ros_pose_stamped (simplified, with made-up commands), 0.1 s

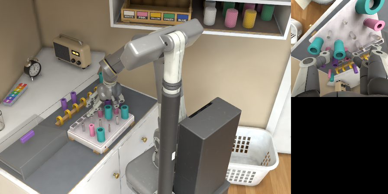R 516 -22 942, 21 -3 -98, 42 91 6, 32, tips 0 -30 175, 30 103 174, 0 26 178, -30 94 176. Base. Camera -505 680 1986, 57 -53 -62, -68 -74 1
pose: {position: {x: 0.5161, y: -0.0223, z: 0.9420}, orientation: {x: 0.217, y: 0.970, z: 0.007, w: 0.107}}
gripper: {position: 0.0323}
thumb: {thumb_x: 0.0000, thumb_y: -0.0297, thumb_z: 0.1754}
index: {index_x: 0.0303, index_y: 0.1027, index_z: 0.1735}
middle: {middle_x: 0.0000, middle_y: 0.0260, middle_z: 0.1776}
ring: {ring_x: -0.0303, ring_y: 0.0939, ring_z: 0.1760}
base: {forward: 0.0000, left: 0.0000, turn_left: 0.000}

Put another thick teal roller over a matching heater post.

pose: {position: {x: 0.5155, y: -0.0220, z: 0.9253}, orientation: {x: 0.216, y: 0.970, z: 0.007, w: 0.108}}
gripper: {position: 0.0180}
thumb: {thumb_x: 0.0000, thumb_y: -0.0267, thumb_z: 0.1744}
index: {index_x: 0.0303, index_y: 0.1047, index_z: 0.1725}
middle: {middle_x: 0.0000, middle_y: 0.0220, middle_z: 0.1766}
ring: {ring_x: -0.0303, ring_y: 0.0940, ring_z: 0.1759}
base: {forward: 0.0002, left: 0.0000, turn_left: 0.000}
